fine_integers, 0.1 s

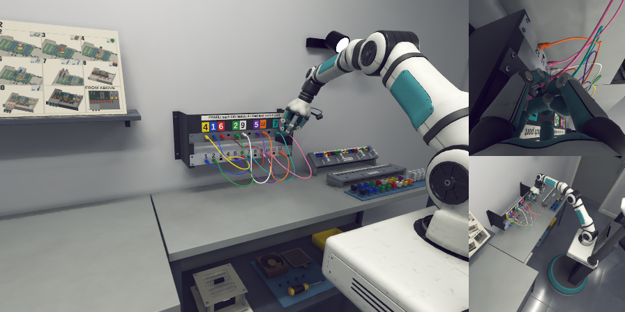R 763 -134 1120, 22 34 -91, -34 91 26, 7, tips 0 -7 144, -14 4 114, 5 10 149, -9 14 151, 21 7 89. Base. Camera -106 509 1308, 88 -40 -27, -41 -91 2
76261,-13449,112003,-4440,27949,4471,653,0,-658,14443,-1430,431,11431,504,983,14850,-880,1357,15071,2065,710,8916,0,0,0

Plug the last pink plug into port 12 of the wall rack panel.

76594,-13481,111987,-4442,27990,4507,0,0,591,13585,-1871,642,10731,-250,-396,13970,-216,257,14435,1914,560,9767,8,1,0
